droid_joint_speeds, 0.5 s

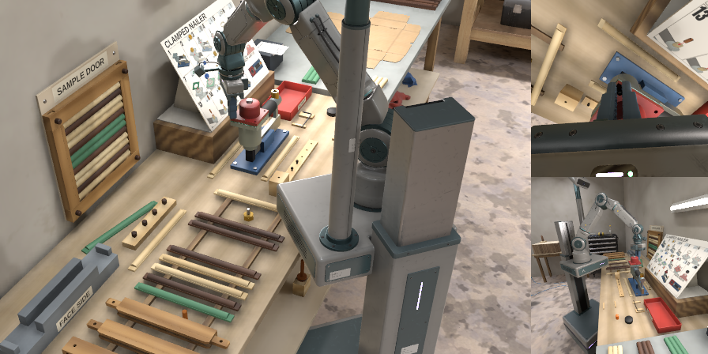R joints -51 32 -29 106 21 47 -74, 490 243 191, 0 0 -100, 100 -6 0, 7. Torso joints 533. Base. Camera -1114 655 1179, 77 -24 -59, -31 -95 -1

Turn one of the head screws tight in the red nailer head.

[-0.06, 0.03, -0.10, -0.01, 0.07, 0.03, 0.40, 0.80, -0.002, 0.000, 0.000, 0.000]
